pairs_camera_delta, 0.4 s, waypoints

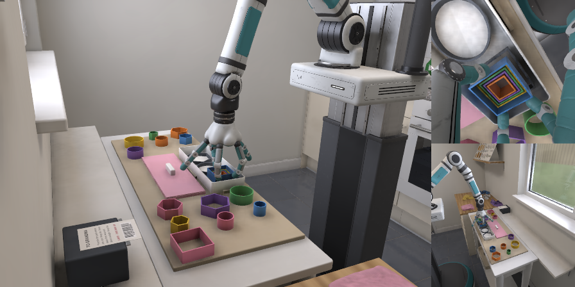R 18 77 1081, -3 94 35, 40 33 -86, 69, tips 0 -42 147, 107 -35 134, 25 35 147, -25 35 147, -107 -35 134. Base. Camera 496, 2 -94 -34

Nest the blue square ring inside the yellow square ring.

position x=+0 y=+7 z=+3 rotation rx=+0.0 ry=+0.0 rz=+0.0 grip=-15 thumb thumb_x=+0 thumb_y=+2 thumb_z=+0 index index_x=+0 index_y=+0 index_z=+0 middle middle_x=+0 middle_y=-3 middle_z=-1 ring ring_x=+0 ring_y=-2 ring_z=+0 little little_x=+0 little_y=+0 little_z=+0 | base forward=+0 left=+0 turn_left=+0.0
